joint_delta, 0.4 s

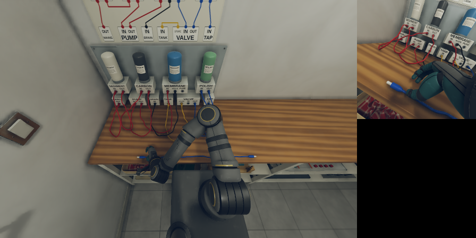R joints 0 71 64 140 32 -87 -20, 275 337 867, 17 47 -86, 98 1 20, 26, tips 13 20 104, 20 59 105, 5 59 105. Torso joints 573. Base. Head 0 52. Camera 14 160 1538, 61 0 -79, 0 -100 0

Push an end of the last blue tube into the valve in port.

R480511491479498500500498t500502500i500498500m500498500 B500500500
